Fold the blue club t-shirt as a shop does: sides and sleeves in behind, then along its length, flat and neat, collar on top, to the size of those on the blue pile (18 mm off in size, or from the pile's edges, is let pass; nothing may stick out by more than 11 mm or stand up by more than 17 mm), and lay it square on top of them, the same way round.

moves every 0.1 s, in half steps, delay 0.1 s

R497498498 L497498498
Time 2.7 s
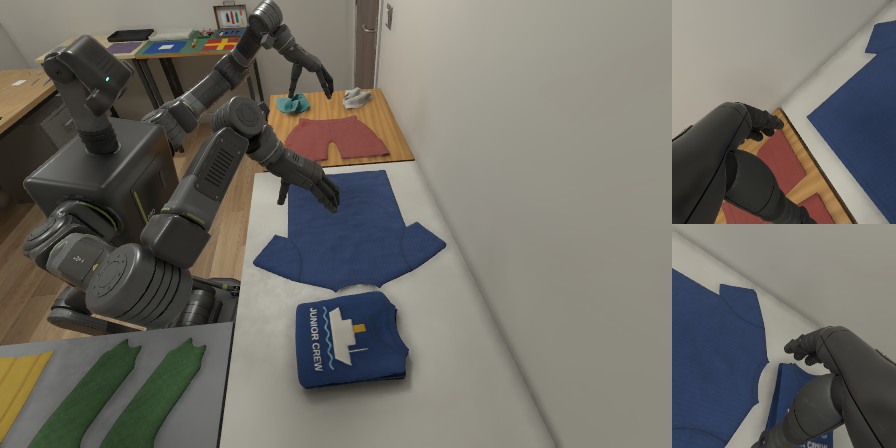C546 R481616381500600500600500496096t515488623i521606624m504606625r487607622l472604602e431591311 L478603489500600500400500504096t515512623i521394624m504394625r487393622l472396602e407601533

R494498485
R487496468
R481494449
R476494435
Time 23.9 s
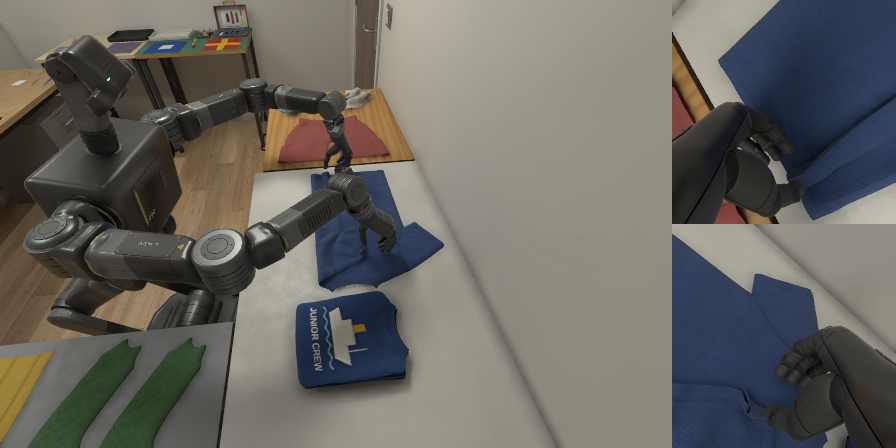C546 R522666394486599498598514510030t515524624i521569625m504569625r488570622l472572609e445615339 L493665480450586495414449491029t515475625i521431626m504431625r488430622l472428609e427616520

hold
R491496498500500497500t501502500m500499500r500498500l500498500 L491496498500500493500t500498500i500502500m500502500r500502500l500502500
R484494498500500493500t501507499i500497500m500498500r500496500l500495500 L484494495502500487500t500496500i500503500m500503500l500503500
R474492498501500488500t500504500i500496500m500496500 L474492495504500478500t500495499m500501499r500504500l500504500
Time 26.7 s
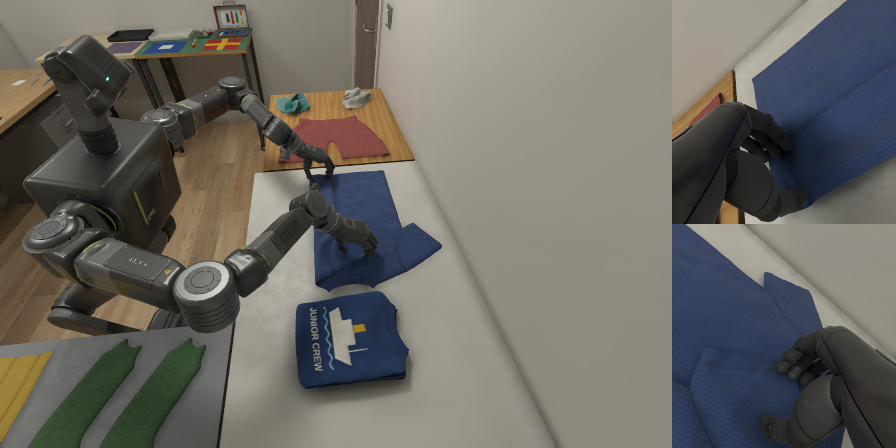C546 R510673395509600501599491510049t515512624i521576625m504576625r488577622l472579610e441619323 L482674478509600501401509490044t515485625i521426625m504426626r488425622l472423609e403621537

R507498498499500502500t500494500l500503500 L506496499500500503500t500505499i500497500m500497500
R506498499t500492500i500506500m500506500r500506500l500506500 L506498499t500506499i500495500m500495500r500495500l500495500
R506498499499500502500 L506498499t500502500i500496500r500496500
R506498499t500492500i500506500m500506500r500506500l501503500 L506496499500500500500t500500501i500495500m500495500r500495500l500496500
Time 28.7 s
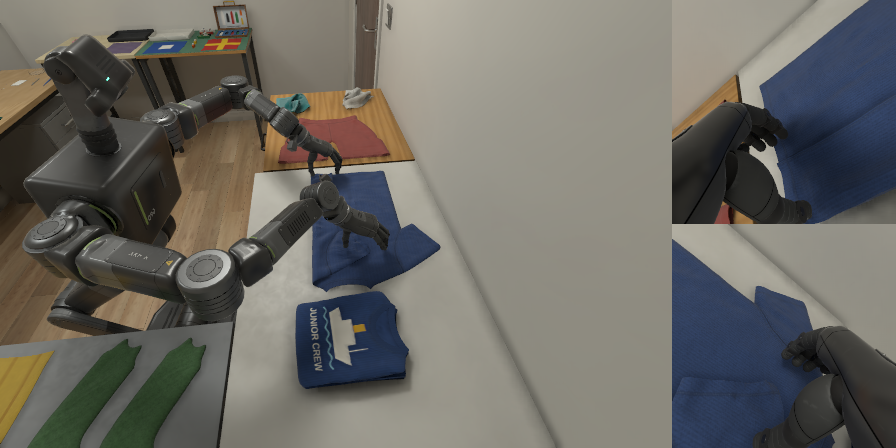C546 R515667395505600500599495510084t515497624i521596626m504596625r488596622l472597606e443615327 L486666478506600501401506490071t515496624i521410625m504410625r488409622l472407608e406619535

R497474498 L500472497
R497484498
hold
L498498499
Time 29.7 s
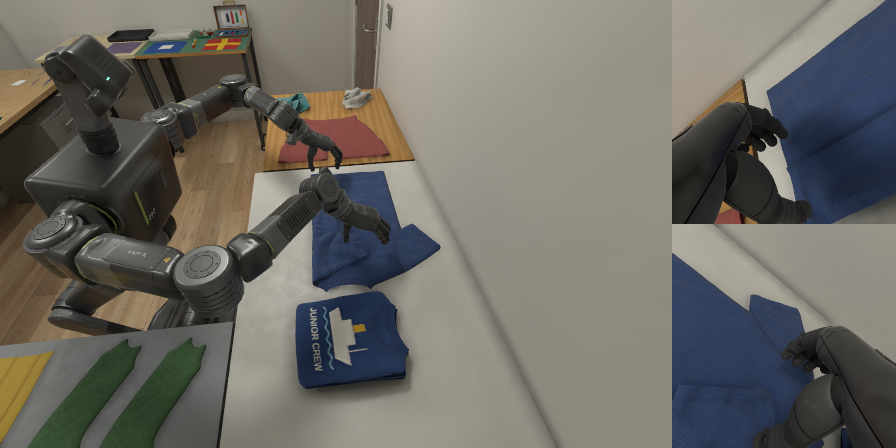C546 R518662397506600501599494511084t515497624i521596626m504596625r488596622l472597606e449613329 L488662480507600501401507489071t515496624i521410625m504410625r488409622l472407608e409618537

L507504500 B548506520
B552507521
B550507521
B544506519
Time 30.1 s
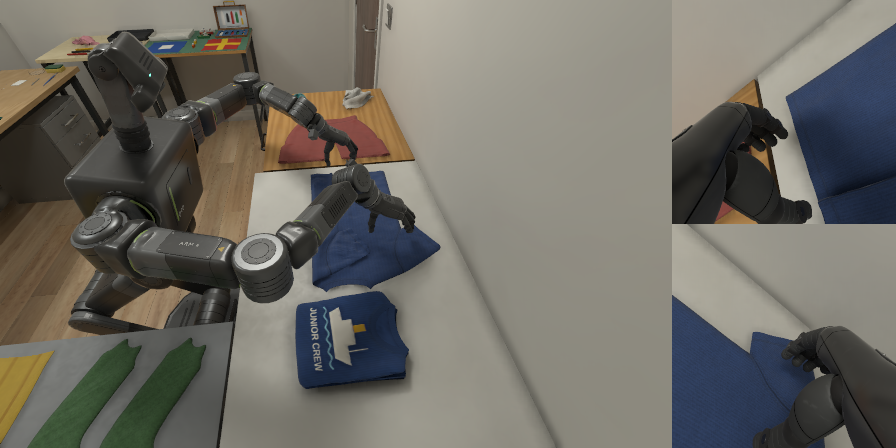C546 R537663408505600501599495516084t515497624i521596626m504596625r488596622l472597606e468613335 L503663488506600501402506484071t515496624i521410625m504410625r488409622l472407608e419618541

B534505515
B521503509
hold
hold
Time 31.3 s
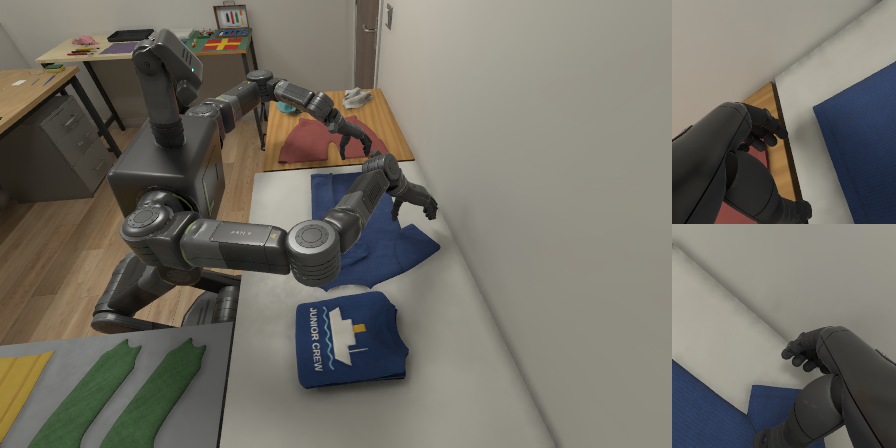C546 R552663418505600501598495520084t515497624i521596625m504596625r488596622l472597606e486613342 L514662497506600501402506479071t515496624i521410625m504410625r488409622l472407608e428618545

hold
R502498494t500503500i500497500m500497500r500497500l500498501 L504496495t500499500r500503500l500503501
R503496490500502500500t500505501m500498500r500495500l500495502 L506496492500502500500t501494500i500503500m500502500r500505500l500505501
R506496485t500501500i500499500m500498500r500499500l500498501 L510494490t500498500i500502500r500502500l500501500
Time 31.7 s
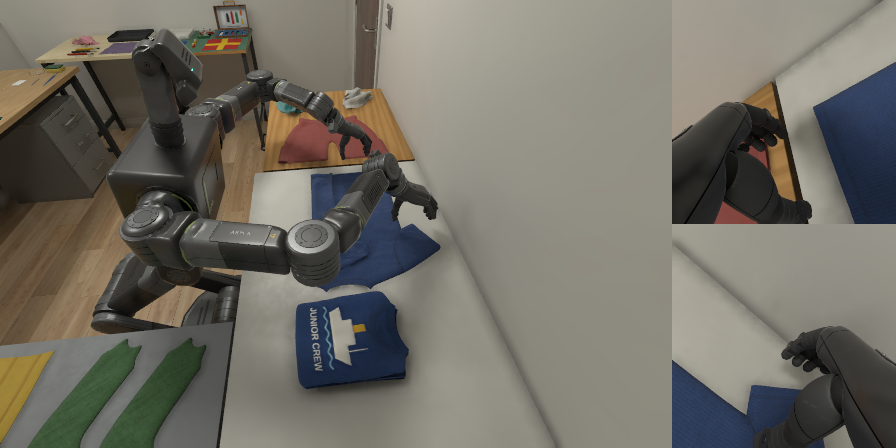C546 R552662417505600501598495520083t515498625i521595626m504596625r488596622l472597606e486613342 L514662497506600501402506479071t515496624i521410625m504410625r488410622l472408608e428618545

R507494483500502500500t500503500i500495500m500495500r500496500l500497501 L513494490500502500500t500495500i500505500m500505500r500505500l500504500
R509494482500504500500r500496500l500496502 L517494487500504500500t500496500i500505500m500505500
R508494479t500505500i500496500m500495500l500497501 L519496484t500496500i500505500m500505500r500505500l500506500
R511496476500504500500i500496500m500495500r500496500l500494501 L520496483500504500500t500496500i500505500m500505500r500504500
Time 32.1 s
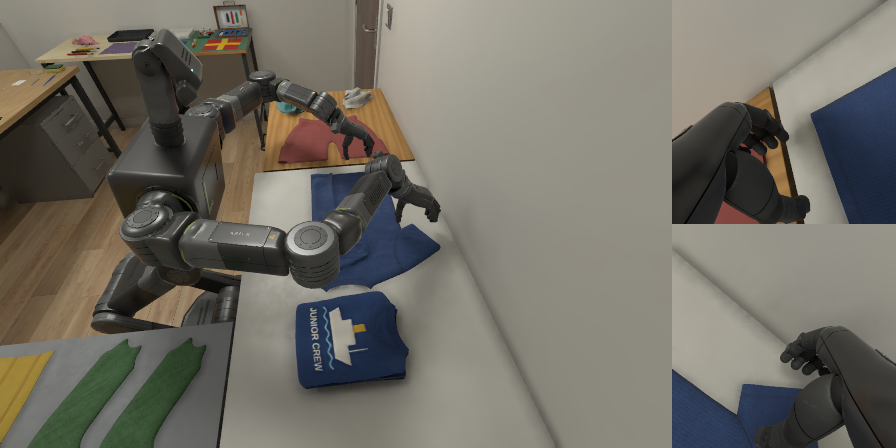C546 R553662415505600501598495519073t515502625i521590625m504590625r488590622l472592608e486613341 L517662495506600501402506481061t515490624i521415625m504414626r488416622l472414609e431618544

R513496475500504500500t500505500i500495500m500495500r500496500l500496500 L523494482502504501500i500502500m500501500r500504500l500504500
R515498474502504501500t500508500m500495500r500496500l500499499 L526494482502504501500t501486498i500507499m500504499r500504500l500503500
R515498474502504501500t500510500i500495500m500495500r500496500l499499499 L526496482500504500500t500497500i500504500m500505500r500504500l500505500
R514500471500506500500i500495500m500495500r500495500l499497498 L527498480500506500500t500497500i500505500r500504500
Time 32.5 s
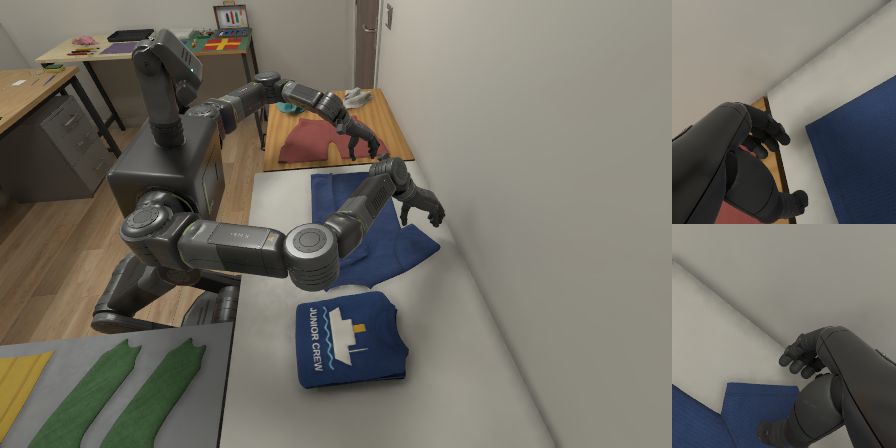C546 R557662410504600501599495516059t515510625i521584625m504584625r488585622l474582611e485613338 L522661491505600501401505484044t516481624i521422625m504420625r488422622l472420609e437618541

R514500471500506500500t500503500i500495500m500495500r500495500l499497498 L527500480499506502500t499498500i500504500m500505500r500505500l500505500
R515502469499506502500t500503500i500495500m500495500r500495500l499497498 L528502479499506502500t500497500i500505500m500505500r500504500
R515506469499504502500t500504500i500495500m500495500r500495500l500500499 L527504480t500497500i500504500m500505500r500505500l500505500
R515510474500504500500i500495500m500495500r500495500l500496500 L527508480500504500500t500497500i500504500m500505500
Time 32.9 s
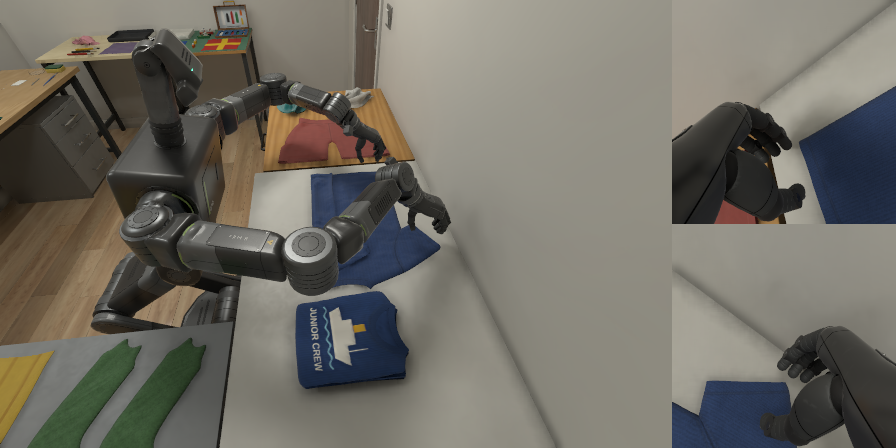C546 R559662405504600501599496512048t515515625i521578626m504578625r488579622l473578609e485613337 L527662488504600500401504488038t515479624i521427625m504425625r488427622l472425609e442619538

R513516475500506500500t500504500i500495500m500495500r500495500l500495500 L524512481500506500500i500504500m500505500r500504500l500503500
R511518478500506500500t500505500i500495500m500495500r500494500l500495500 L520518483500506500500t500497500
R507522483500504500500t500505500i500495500m500495500r500494500l500496500 L517522487500504500500t500497500m500501500
R505524486500504500500t500505500i500496500 L512524491500504500500t501490498i500504499m500502499
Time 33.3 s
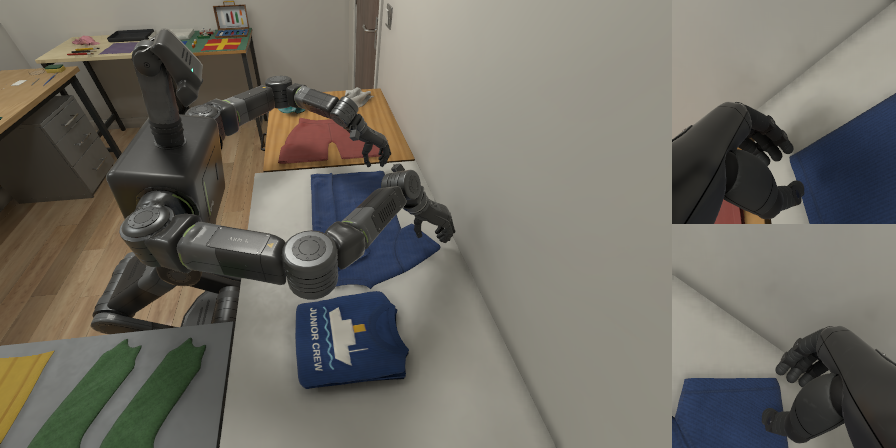C546 R562665400503600500600497509036t515521625i521572626m504571625r488573622l472573609e485614336 L532665485503600500400503491029t515476624i521432625m504431625r488431622l472429609e446620535

R502526491t500507498i500496499 L505526494t500501500i500499500m500501500e506504495
R499524494t500502500i500499500 L501524496500502500500t500497500i500502500m500502500
R500522497 L501522496t499503501i500499500m500499500
R500520497 L501520498i500499500m500499500
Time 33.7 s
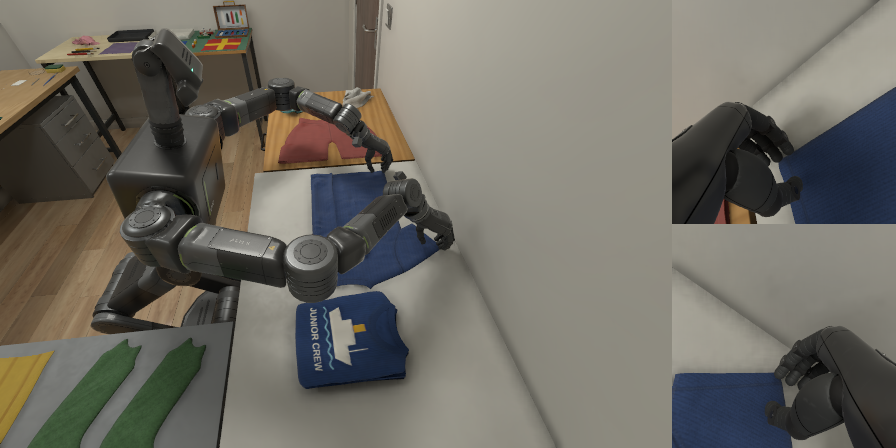C546 R563670398503600500600497507025t515527624i521567625m504568625r488569622l472571609e485617336 L534670484503600500400503493024t515473624i521433625m504433625r488432622l472429609e448621534

R498518499 L501518498
R498512499 L498514499
R498508499 L497512498
R497506498
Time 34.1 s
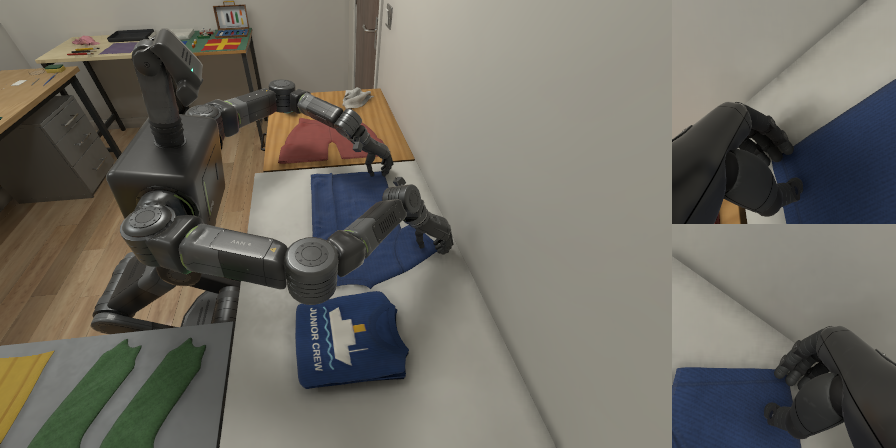C546 R564674398503600500600497507027t515526625i521568626m504568625r488569622l472571609e485619336 L534674483503600500400503493026t515473624i521432625m504432625r488432622l472429609e448623534

Rt500500499
Lt500502500
hold
Lt500502501
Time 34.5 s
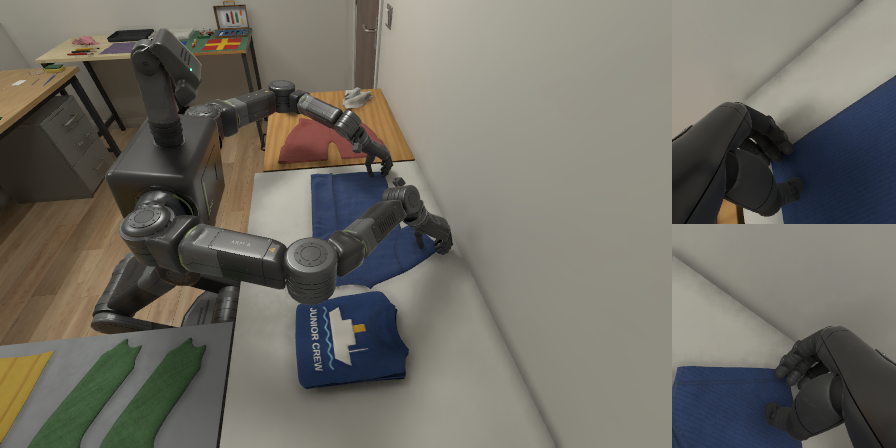C546 R563674398503600500600497507027t515526624i521568626m504568625r488569622l472571609e485619337 L534675483503600500400503493026t515473624i521432625m504432625r488432622l472429609e448623534

Ri500499500r500496500l500496500 L497500498i500499500r500503500l500503500
R494504498t500506499i500495499m500498499r500494500l500494500 L494500498t501494499i500503500m500502500r500505500l500505500
R491504498t501516496i500490497m500495498 L491502498t502484495i499508498m500505498l500505500
R490504497t503527491i499486495m500493497l500497500 L491502498t503474491i499514497m501508498r500503500
R492502497t503525490i499487496m500493498r500498500l500498500 L491498498t503476490i499513496m501508498r500502500l500502500
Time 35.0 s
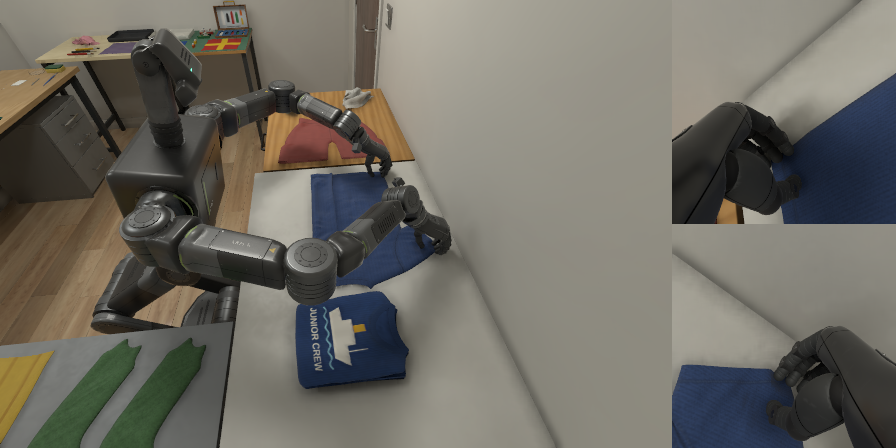C546 R563675398503600500600497507017t515532623i521563624m504566624r488563622l472566609e485619336 L534675483503600500400503493017t515467623i521435624m504434625r488436622l472434609e448623534

R492498497t502516493i500491497m500494499r500497500l500497500 L491496498t502485494i500510497m500506499r500503500l500503500
R490498497t502514494i500490497m500495500r500496500l500497500 L490496497t501487495i500510497m500505499r500503500l501504500
R490498497t502514494i500489497m500496500r500496500l500496500 L491498498i500511497m500505499r500504500l501504500
R490498497t502515493i499487496m500496499r500497500l500496500 L491498498t501486494i500513496m500506499r500504500l500504500
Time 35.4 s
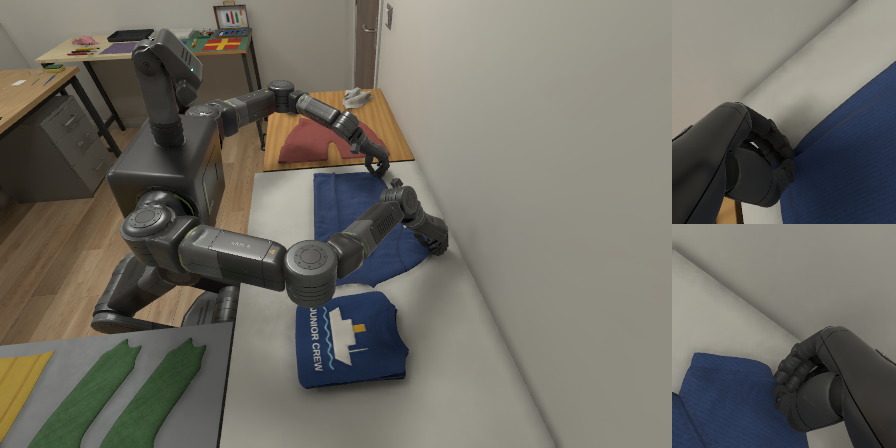C546 R562675398503600500600497507000t516545619i521558623m504557622r488560622l472562609e485619335 L532675483503600500400503493000t517454619i521440624m504441623r488439622l472438609e447624535

R491500498t502515494i499486496r500497500l500496500 L491498498t501487494
R491500498t502516492i499485495m500496499r500497500 L491498498t501485493i499515495m500506498r500503500l500503500
R491500498r500497500l501498500 L491498498
R491502498t502516493r500497500l501498500 L492498497t501486493i499514495r500502500l500502500
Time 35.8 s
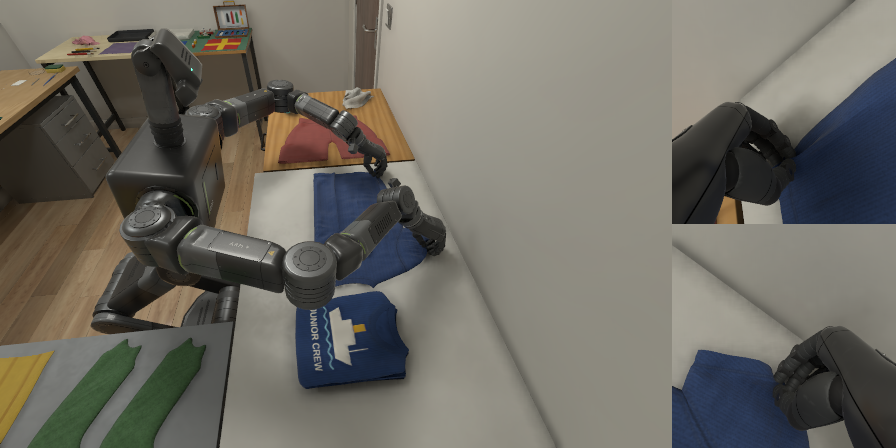C546 R560675398504600500600496507000t516545620i521558624m504555622r488556622l472557609e484619334 L531675483503600500400503493000t517454620i522440625m504443624r488444622l472442609e446623535

Rt502514494i499486495m501497500 Lt501487494r500502500
Rt502513495i499486496l500498500 Lt501488495i499513495l500501500
R497502498t501511496i499487496r500499499 Lt500490496i499512496m500504499
Rt502518491i498483494m500495498r500498500l500498500 Lt501483492i499516494m500506498
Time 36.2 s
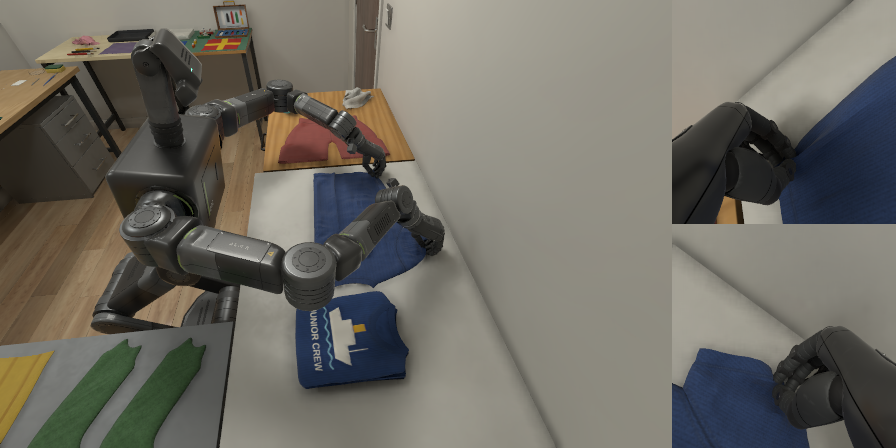C546 R559675398504600500600496507000t516545621i522558625m504554623r488553622l473555609e484619333 L530675483503600500400503493000t517454620i521440625m504444624r488446622l472444609e445623535

Rt503521490i498482493m500494498r500498500l500498500 Lt502481491i499517494m501507497l500501500
Rt503521489i499481492 Lt502481490m501507497r500501500
Rt503522489r500499500l500499500 L498500499t502480490i498518493m501507497l500501500
Ri498481492m500494497r500499500l500499500 Lm500508497l500501500
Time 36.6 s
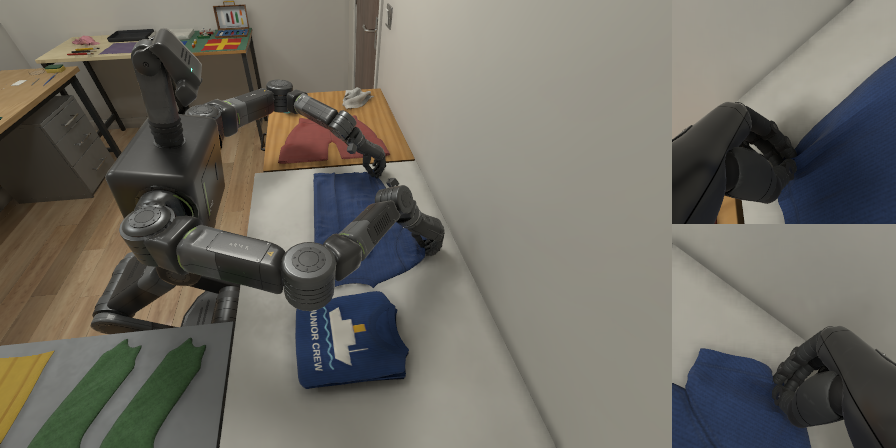C546 R559675398504600500600496507000t516545621i522557626m504553624r488551622l472553609e484619333 L530675483503600500400503493000t517454621i522441625m504444624r488447622l472445609e445623535

Lr500501500
Rt503521489r500499500l500499500 Li499519493l500501500
Rm501494497 Lt502479489
Ri497481492 Lr500501500
Li498519492m501508496l500501500
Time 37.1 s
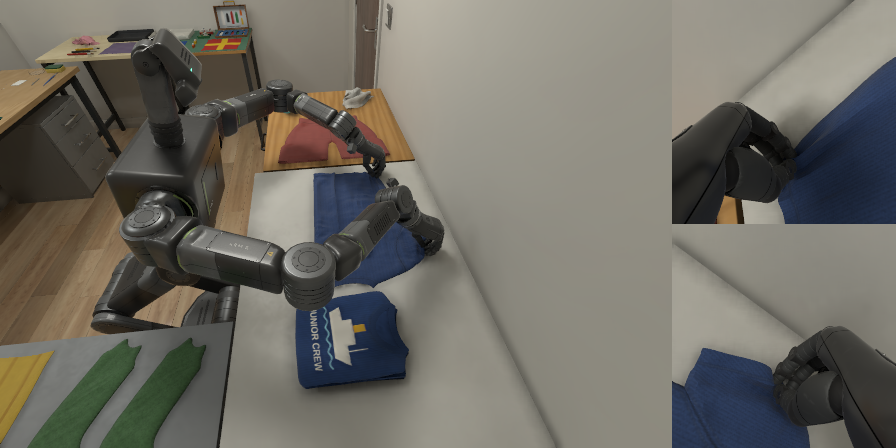C546 R559675398504600500600496507000t515547621i522556625m503553624r488550622l472552609e484619333 L530675483503600500400503493000t517454621i522441626m504445625r488448622l472446609e445623535

hold
hold
Rm501493497r500499500
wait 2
Rt505522489
Rl500499500
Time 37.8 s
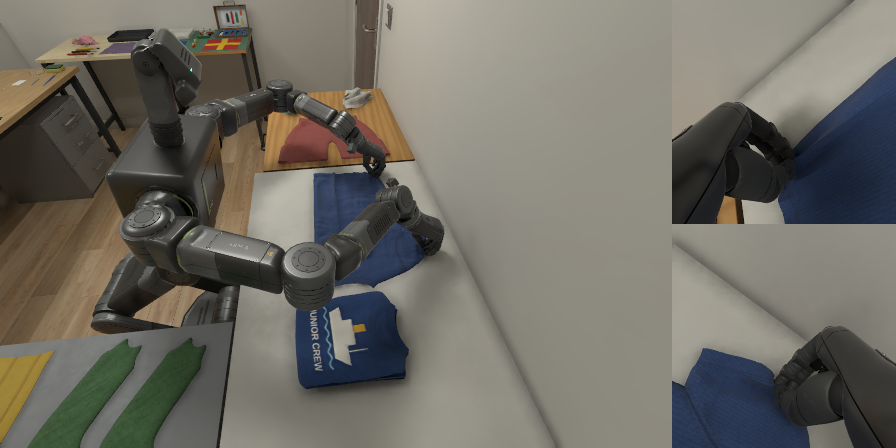C546 R559675398504600500600496507000t514547621i517557626m504553624r488549622l472551609e484619333 L530675483503600500400503493000t516454621i520441626m505445625r488449622l472447609e445624535

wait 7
R498496496 L498498499
R497488498 L498496499
R495478496 L498494499501500498500
R493470500i503479492 L497492500
R490466497 L496488499
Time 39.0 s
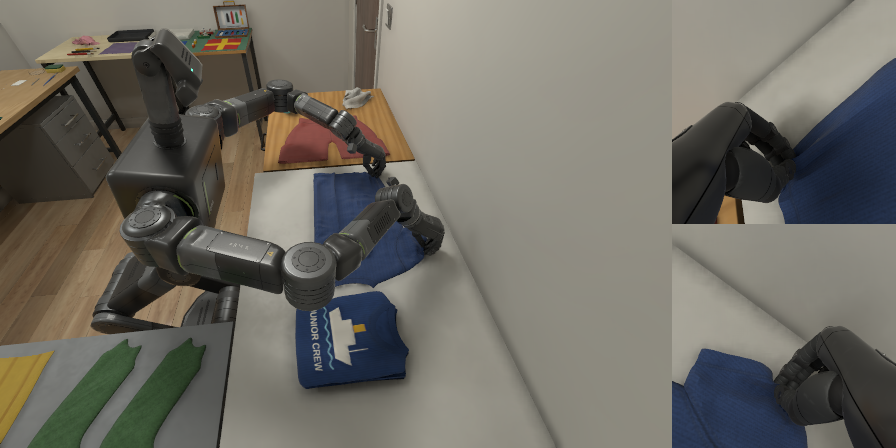C546 R559673398503600500600497507000t514547621i517558626m504553625r488549622l472551609e484618333 L530675483503600500400503493000t516454621i520441626m505445625r488449622l472447609e445623535

R487464498i498479491m501493497r500499500 L497486498500500497500
R487464498i493486493l500499500 L498486499501500496500
R484462498t502509495i495494497r500499500 L498488499501500496500
R480460497 L498486499502500494500
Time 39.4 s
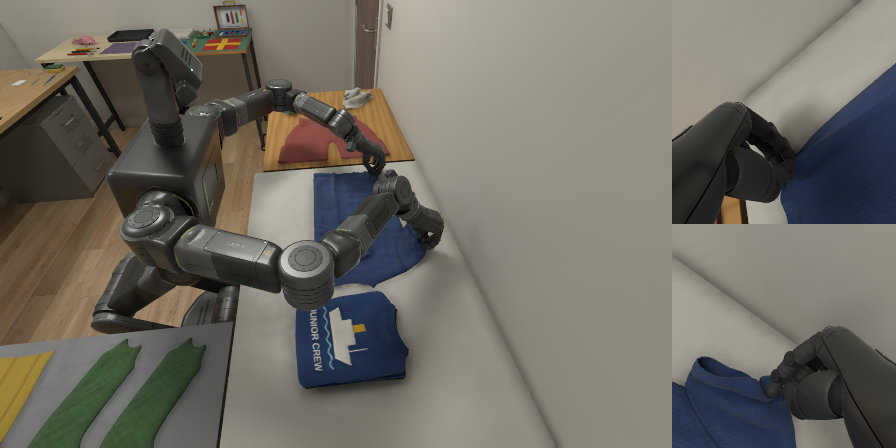C546 R557667398503600500600497507000t516559616i524544621m504549623r488548622l472550609e483615331 L530673483505600500400505493000t516454621i520441626m505445625r488449622l472447609e445623536

R477458498501500498500i497492496 L497484498500500493500
R471458496i499490495 L494482498500500493500
R465458497501500498500r500502500l500501500 L490484497500500493500
R459458495500500497500i498491496r500503500l500503500 L487484498502500491500
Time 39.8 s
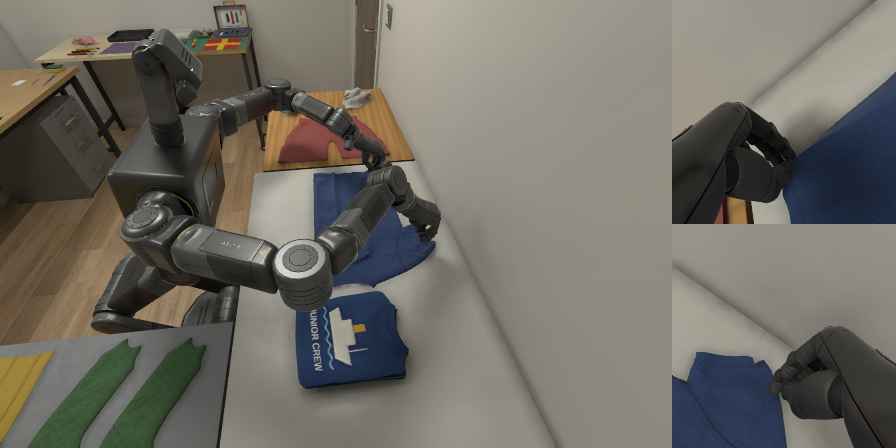C546 R552658397504600501600496507000t514559616i522546622m504549623r488548622l472550609e482610327 L530670483510600500401510493000t516454621i520441626m505445625r488449622l472447609e443623537

R456462495501500496500 L484484498501500488500
R451468496501500496500t502502499i497495498m500497499 L484486498502500487500
R449474495501500496500t500494504i497501500m500499500 L482486497501500486500
R444478496499500494500t499487507i498504501m500501501 L481488499500500487500
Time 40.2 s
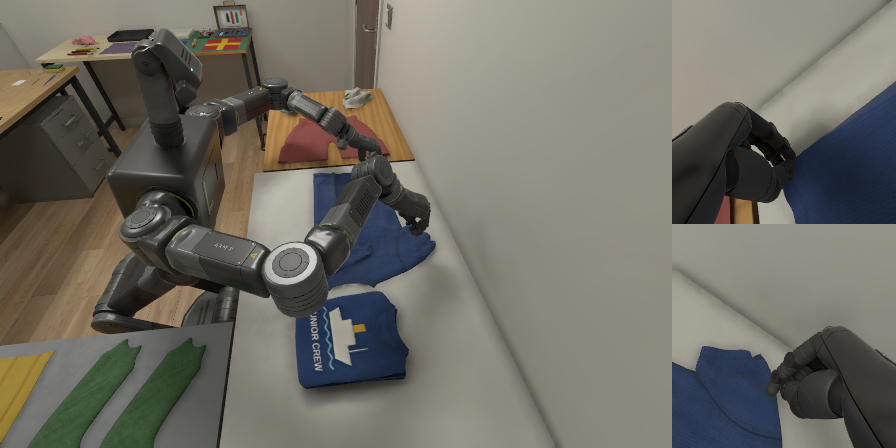C546 R545652397507600501600493507000t515559616i524545623m504549623r488550622l472552609e480607324 L528667483516599501402516493000t516454621i520441626m505445625r488449622l472447609e441623539

R448484494499500494500t500484508i500504500m500502501 L481490499501500488500
R465490497t499485507i500503501
R487496498t499485506i501502501m500501501
Rt498485505i501502502
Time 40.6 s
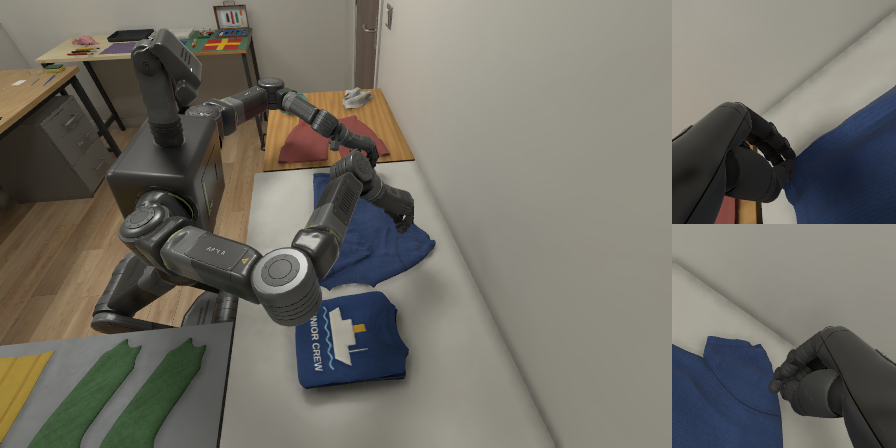C546 R536649396511599501599489507000t514558618i522548623m504550624r488551622l472553609e478606319 L525666483524597502403524493000t516454621i520441626m505445625r488449622l472447609e437623541

Rt498485505i501502502m500501501
Ri501502502
Rt497486504i501501501
R500498500t497486504i502502501m499502501r500501500l500501500
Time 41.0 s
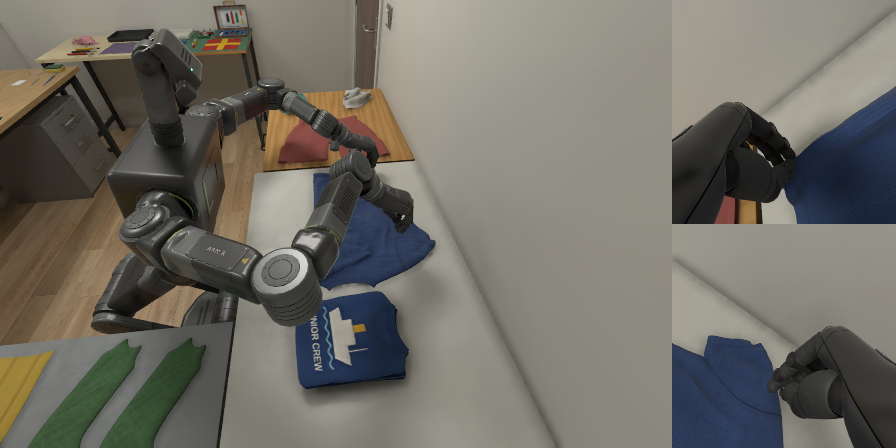C546 R536649396510599501599490507000t514557618i524549625m504549625r488551622l472553609e478606319 L525666483524597502403524493000t516454621i520441626m505445625r488449622l472447609e437623540

R507500500t496483505i502505502m499505502r500503500l500503500
R516502502t496480505i502509502m499508502r500506500l501505500
R523504502t496477505i502510502m499510502r500507499l500509500
R528506506500500503500t496481504r500505500l500506500
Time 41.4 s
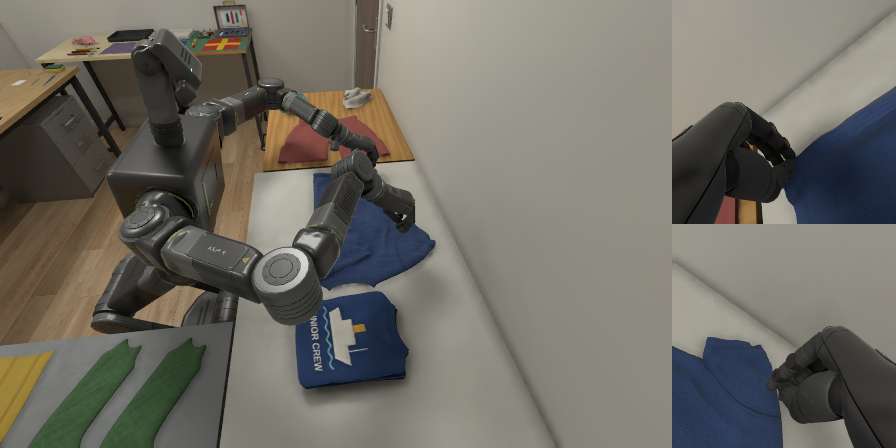C546 R537649397510599501599490507000t514552618i525551626m503550625r488554622l472555609e478606320 L525666483524597502403524493000t516454621i520441626m505445625r488449622l472447609e437623540

R532506507t499488501i499512501m501509500r500508500l500507500
R537508507500500503500t501495501i498507500m501506500r500505500
R540510507500500503500t502494501i498507499m501508500r500507500l500506500
R541516505500500503500t502497501i498502499m500504500r500504500
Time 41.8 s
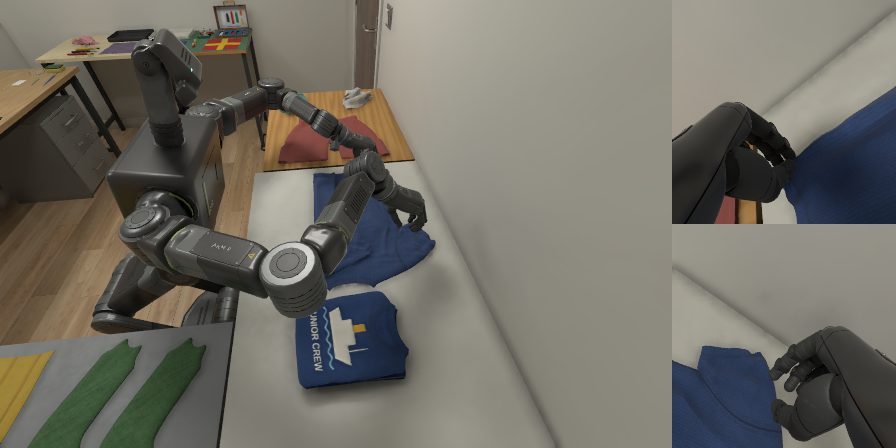C546 R544651398508600501599492507018t511530622i525565627m503562626r488562621l473564609e480607324 L525666483524597502403524493000t516454621i520441626m505445625r488449622l472447609e437623540

R542520507500500503500t502495501i499504499m500506500r500506500l500506500
R540524507500500503500i498503500
R538528509500500503500t501496501i499504500m500504500r500504500l500504500
R535532506500500503500i499502499
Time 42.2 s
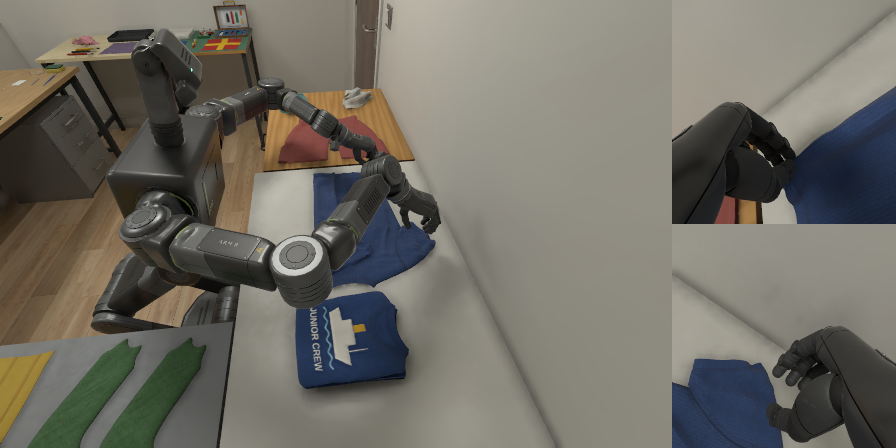C546 R552655400505600501600495507029t513525624i523569626m503569626r488569621l472571609e483609330 L525666483524597502403524493000t516454621i520441626m505445625r488449622l472447609e437623540

R529538504500500503500i499501499
R523540502499500502500
R519542501499500502500t501500500i499500500m501500499
R512540501499500502500
